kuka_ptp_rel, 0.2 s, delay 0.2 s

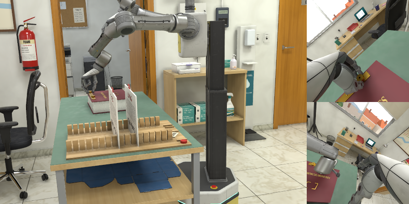R joints 102 32 -61 96 -111 99 -98, 558 77 1283, 0 0 -100, 100 0 0, 104, tips 9 -10 133, 25 112 135, 7 113 135, -11 113 131. L joints 85 50 -104 85 -124 47 -98, 708 212 948, -1 1 -100, -99 -13 1, 15, tips 15 -31 134, 26 -63 136, 7 -61 136, -11 -46 60. Torso joints 829. Base. Camera 211 2231 1333, 5 -97 -23, -100 -4 -3

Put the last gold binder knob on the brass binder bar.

R: PTP_REL {A1 0.37, A2 -0.04, A3 0.19, A4 -0.39, A5 0.28, A6 0.19, A7 -0.28}
L: PTP_REL {A1 0.72, A2 0.31, A3 -0.96, A4 0.02, A5 1.14, A6 -1.38, A7 -0.89}
L: GRIP(15.3)
L: SET_thumb({thumb_x 3.1, thumb_y 9.5, thumb_z 1.8})
L: SET_index({index_x 1.1, index_y -6.5, index_z 1.1})
L: SET_middle({middle_x 0.0, middle_y -3.4, middle_z 0.2})
SET_torso({t1 -4.3})
